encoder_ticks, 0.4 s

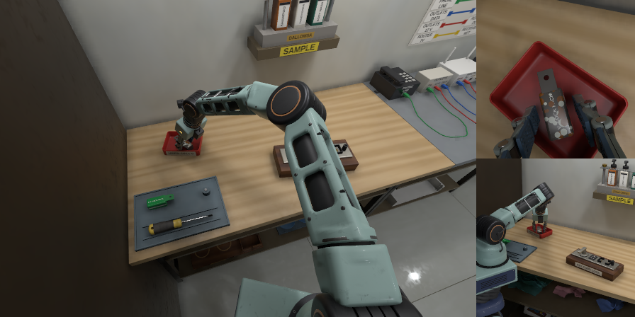R joints -15 77 49 64 -59 36 4, 583 498 38, 20 38 -90, 89 -46 0, 50. Torso joints 405. Base. Head 12 51. Camera -6 151 735, 61 13 -78, 21 -98 0
1882,2923,2608,2776,1382,2460,2094,50,405,0,0,2048,2185,2629

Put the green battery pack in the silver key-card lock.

1894,2883,2622,2807,1397,2479,2082,53,405,0,0,2048,2184,2628
